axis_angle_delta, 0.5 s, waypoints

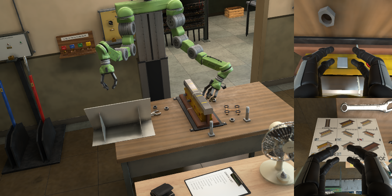R 602 -398 326, 30 0 -95, 0 100 0, 20, tips 18 -18 147, 18 18 147, -18 18 146, -18 -18 147. L 529 287 68, 0 -58 -82, 100 -1 0, 46, tips 19 31 147, 18 -31 147, -18 -31 147, -18 31 147. Base. Camera 2231 -338 1099, -87 9 -48, 17 98 -12

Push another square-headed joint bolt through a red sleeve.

right position: -0.2 -0.1 0.0; rotation: -0.40 -0.91 -0.04 0.4; thumb: 0.0 0.0 0.0; index: 0.0 0.0 0.0; middle: 0.0 0.0 0.0; ring: 0.0 0.1 -0.1
left position: -0.1 -0.1 0.1; rotation: 0.74 -0.67 0.00 0.1; gripper: 4.6; thumb: 0.0 0.0 0.0; index: 0.0 0.0 0.0; middle: 0.0 0.0 0.0; ring: 0.0 0.0 0.0
base: 5.1 3.4 -0.1
